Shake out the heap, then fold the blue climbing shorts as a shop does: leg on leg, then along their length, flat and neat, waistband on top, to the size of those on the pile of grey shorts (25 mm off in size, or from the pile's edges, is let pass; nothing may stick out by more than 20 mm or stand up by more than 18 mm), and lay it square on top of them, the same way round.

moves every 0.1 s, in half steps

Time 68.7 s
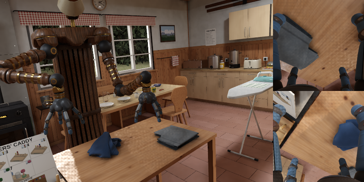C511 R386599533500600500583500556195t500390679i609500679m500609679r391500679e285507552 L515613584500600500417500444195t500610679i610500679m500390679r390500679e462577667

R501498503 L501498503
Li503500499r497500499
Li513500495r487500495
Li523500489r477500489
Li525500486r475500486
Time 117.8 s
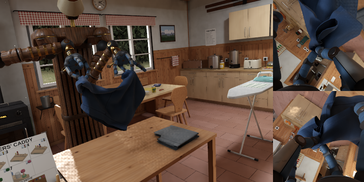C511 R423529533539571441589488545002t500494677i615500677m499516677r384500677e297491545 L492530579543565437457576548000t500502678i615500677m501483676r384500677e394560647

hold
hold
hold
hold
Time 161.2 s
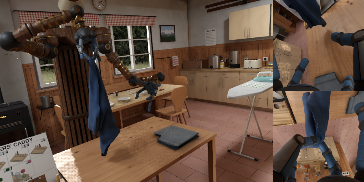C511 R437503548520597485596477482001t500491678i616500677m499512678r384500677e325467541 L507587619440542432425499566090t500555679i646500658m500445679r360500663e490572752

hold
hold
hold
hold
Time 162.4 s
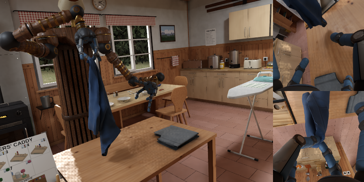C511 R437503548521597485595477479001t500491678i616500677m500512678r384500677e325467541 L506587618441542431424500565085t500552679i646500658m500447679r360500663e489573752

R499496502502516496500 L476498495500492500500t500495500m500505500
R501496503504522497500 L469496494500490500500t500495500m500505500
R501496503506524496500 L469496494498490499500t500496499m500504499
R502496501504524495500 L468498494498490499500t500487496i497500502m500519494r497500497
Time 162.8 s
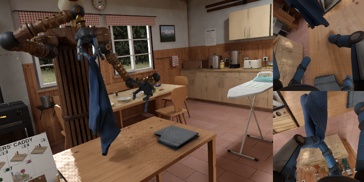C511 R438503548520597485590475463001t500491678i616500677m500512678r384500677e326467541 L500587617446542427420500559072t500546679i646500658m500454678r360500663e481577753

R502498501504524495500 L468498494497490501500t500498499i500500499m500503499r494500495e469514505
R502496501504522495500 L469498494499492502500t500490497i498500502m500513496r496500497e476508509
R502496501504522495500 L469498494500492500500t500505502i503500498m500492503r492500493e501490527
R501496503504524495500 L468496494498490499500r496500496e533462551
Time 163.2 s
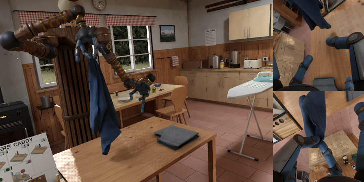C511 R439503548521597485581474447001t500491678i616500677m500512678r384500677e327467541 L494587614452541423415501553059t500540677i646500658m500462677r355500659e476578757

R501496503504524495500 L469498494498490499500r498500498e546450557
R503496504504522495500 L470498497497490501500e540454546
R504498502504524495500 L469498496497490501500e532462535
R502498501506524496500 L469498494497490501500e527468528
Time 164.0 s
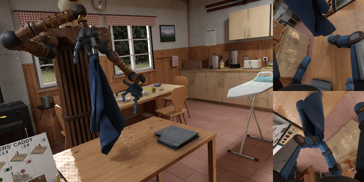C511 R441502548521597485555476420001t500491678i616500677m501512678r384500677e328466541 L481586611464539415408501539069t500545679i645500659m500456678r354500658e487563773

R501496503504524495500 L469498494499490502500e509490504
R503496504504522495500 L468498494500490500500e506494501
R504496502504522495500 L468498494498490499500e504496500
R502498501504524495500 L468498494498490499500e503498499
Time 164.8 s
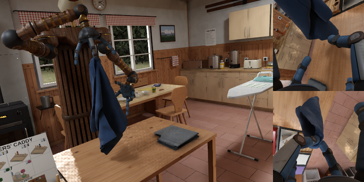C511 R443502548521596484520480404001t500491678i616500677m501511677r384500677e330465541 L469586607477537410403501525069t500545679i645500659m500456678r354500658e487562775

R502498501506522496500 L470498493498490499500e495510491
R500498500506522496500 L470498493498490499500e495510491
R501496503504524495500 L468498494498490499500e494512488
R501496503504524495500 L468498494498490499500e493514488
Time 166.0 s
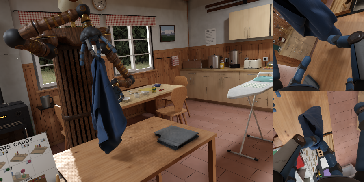C511 R446502547520597485466492406000t500491678i616500677m502511677r384500677e333465541 L450585601499534406400501502069t500545679i645500659m500456678r354500658e480571768

R502496501504524495500 L468498494500490500500e538500458
R503498504504524495500 L469498494497490501500e555494449
R503498504504524495500 L470498493497490501500e554494442
R504496502504524495500 L470498493498490499500e543498438
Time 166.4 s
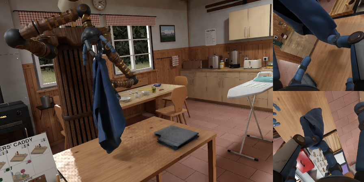C511 R447502547521597485449497414000t500491678i616500677m503511677r384500677e334464541 L444585599506533406400501494069t500545679i645500659m500456678r354500658e489570758

R501496503504522495500 L468496494498490499500e529504439
R501498503504522495500 L468496494497490501500e518510442
R501496503504524495500 L468498494497490501500e507514443
R501496503505524498500 L469498494500490500500e499518446
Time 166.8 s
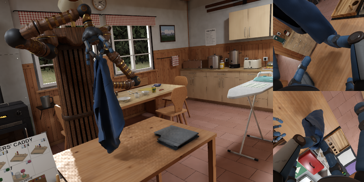C511 R448502547521597485434502425000t500491678i616500677m503511677r384500677e335464541 L438584597513532406401500487069t500545679i645500659m500456678r354500658e494572746

R501496503505522498500 L469498494500490500500e488520450
R504498502504522495500 L470500493498490499500e481522456
R503496504503518495500 L476500495498492499500e481520465
R500496504501512498500 L481498498500494500500e484516477
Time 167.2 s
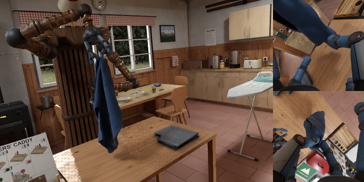C511 R449502547521597485424506435000t500491678i616500677m503511677r384500677e336464541 L432584596519531407402500480069t500545679i645500659m500456678r354500658e491576736

R498496504500506500500 Le491508487
L496498503
hold
R501496503500500500500
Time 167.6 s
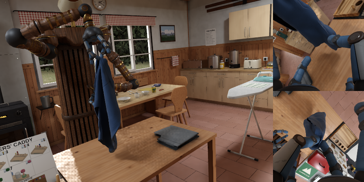C511 R449502547520597484423506437000t500491678i616500677m503511677r384500677e336464541 L432584596520531407402500480069t500545679i645500659m500456678r354500658e490577735

hold
hold
hold
hold
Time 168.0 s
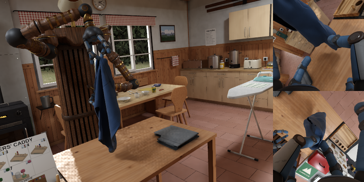C511 R449502547520597485423506437000t500491678i616500677m503511677r384500677e336464541 L432584596520531407402500480069t500545679i645500659m500456678r354500658e490577735

hold
hold
hold
hold
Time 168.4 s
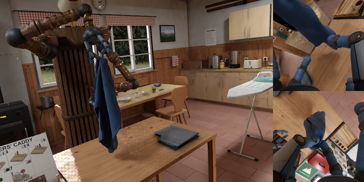C511 R449502547520597485423506437000t500491678i616500677m503511677r384500677e336464541 L432584596520531407402500480069t500545679i645500659m500456678r354500658e490577735

hold
hold
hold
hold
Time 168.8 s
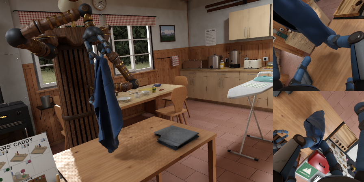C511 R449502547520597485423506437000t500491678i616500677m503511677r384500677e336464541 L432584596520531407402500480069t500545679i645500659m500456678r354500658e490577735

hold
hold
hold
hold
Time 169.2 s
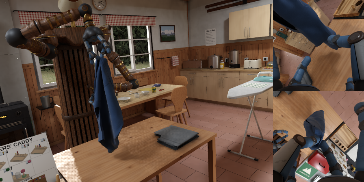C511 R449502547520597485423506437000t500491678i616500677m503511677r384500677e336464541 L432584596520531407402500480069t500545679i645500659m500456678r354500658e490577735

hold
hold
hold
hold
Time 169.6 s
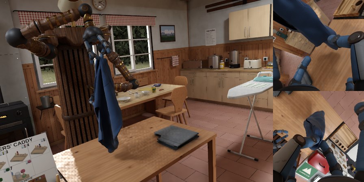C511 R449502547520597485423506437000t500491678i616500677m503511677r384500677e336464541 L432584596520531407402500480069t500545679i645500659m500456678r354500658e490577735

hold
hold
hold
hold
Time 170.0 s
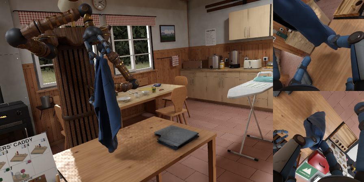C511 R449502547520597485423506437000t500491678i616500677m503511677r384500677e336464541 L432584596520531407402500480069t500545679i645500659m500456678r354500658e490577735

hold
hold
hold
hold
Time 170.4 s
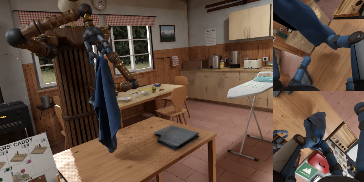C511 R449502547520597485423506437000t500491678i616500677m503511677r384500677e336464541 L432584596520531407402500480069t500545679i645500659m500456678r354500658e490577735

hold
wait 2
L506496505500500504500t500496500m500504500
L515494510499500511500
L525490512499502517500t500496500m500504500
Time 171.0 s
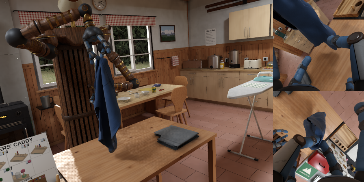C511 R449502547520597485423506437000t500491678i616500677m503511677r384500677e336464541 L433584596518532407402497479064t500542679i645500659m500458679r354500658e491576737

L532488513500502522500t500496500m500504500
L534488512500502524500t500498499i501500499m500503499
L533488509500502524500t500488495i498500501m500518493r504500504
L534490507500502522500t500500501i501500499m500501500r500500499
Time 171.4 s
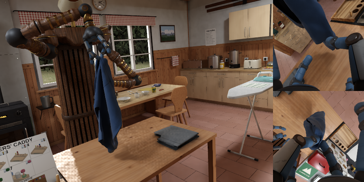C511 R449502547520597485423506437000t500491678i616500677m503511677r384500677e336464541 L441582598511535407404479481053t500537677i644500660m500464677r355500658e498569744

L531490506500504522500t500491497i499500500m500513495r503500503e512476539
L530490503500502524500t500505503i505500496m500493504r498500498e497486543
L528490502500502524500t500502502e502486534
L529490500499502521500i505500496e502488529
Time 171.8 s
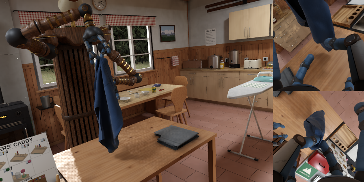C511 R449502547520597485423506437000t500491678i616500677m503511677r384500677e336464541 L447580599503536407409462482049t500536678i642500661m500467677r356500659e499565753

L527492499499502521500t500502501i505500496r497500497e497492525
L524492496500502524500i502500498e503490517
L521492492500502524500i501500499e504492511
L520494492500502524500i501500499e498498508
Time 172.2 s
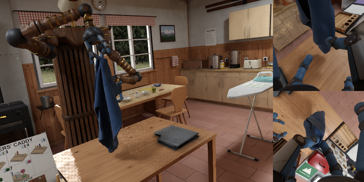C511 R449502547520597485423506437000t500491678i616500677m503511677r384500677e336464541 L453578597495536407418446484054t500537679i644500659m500463679r357500660e499563758

L518494491500502522500i503500497e495502506
L517494488500502522500r496500496e494506499
L513494486500502522500e494508495
L512496484502500523500e497510488
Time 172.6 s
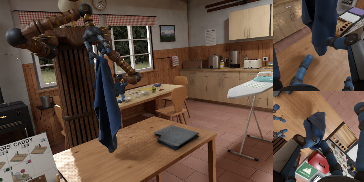C511 R449502547520597485423506437000t500491678i616500677m503511677r384500677e336464541 L457577594487535407428432484054t500537679i644500659m500463679r357500660e497564759

L513496482505498522500e506506478
L512496479507498523500e504508473
L510496478508498521500e496516471
L509496476506498520500e488522470
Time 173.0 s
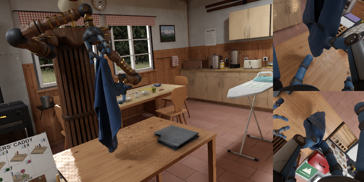C511 R449502547520597484423506437000t500491678i616500677m503511677r384500677e336464541 L460577589482537409442421480054t500537679i644500660m500463679r357500660e497566754

L509496476505498522500e484524468
L510496474507498523500e490520464
L509496471508498521500e490522460
L511496468508498521500e481526456
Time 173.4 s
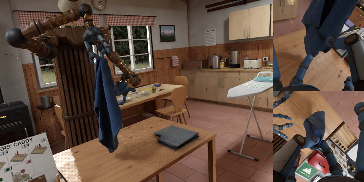C511 R449502547520597484423506437000t500491678i616500677m503511677r384500677e336464541 L462576583477538410457413475054t500537679i644500660m500463679r357500660e494571747

L509496467507498523500e482524454
L507496466505498522500e477526451
R496498503 L506498463506498520500e468534447
L505498461508498521500e476526444
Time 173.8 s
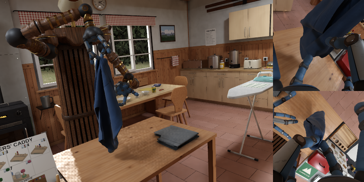C511 R449502547520597484423506437000t500491678i616500677m503511677r384500677e336464541 L464576575471538412473409470054t500537679i644500660m500463679r357500660e489577737

L503498461508498521500e492514447
L502498468505498518500e498506457
L502498477503498512500e501504470
Le501502483
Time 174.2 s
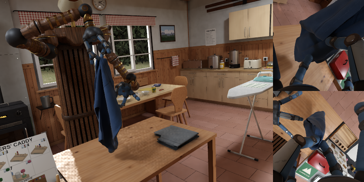C511 R449502547520597485423506437000t500491678i616500677m503511677r384500677e336464541 L465576567466538414486407465054t500537679i644500660m500463679r357500660e488579728

L500498500
hold
hold
hold
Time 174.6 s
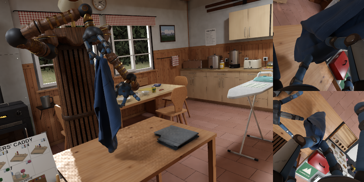C511 R449502547520597484423506437000t500491678i616500677m503511677r384500677e336464541 L465575567466538414486407465054t500537679i644500660m500463679r357500660e488579728

hold
L490500502499496502500e479512497
L483502503497494501500e456524495
L477502502498492499500e439530493
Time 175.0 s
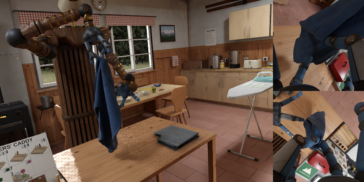C511 R449502547520597485423506437000t500491678i616500677m503511677r384500677e336464541 L463576567469537412488407466054t500537679i644500660m500463679r357500660e483582728

L476502500497490501500e431532492
L477502498497488501500e429530491
L480502495497488501500e434526489
L486502493497492501500e445520485
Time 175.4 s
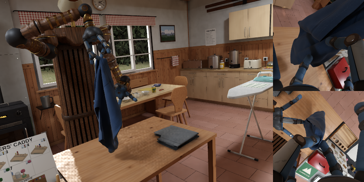C511 R449502547520597485423506437000t500491678i616500677m503511677r384500677e336464541 L459577565476534409492406467054t500537679i644500660m500463679r357500660e468588727

L489502490498496499500e456516481
L495502487e467512476
L499502484500498500500e473510472
L504502482e465510466
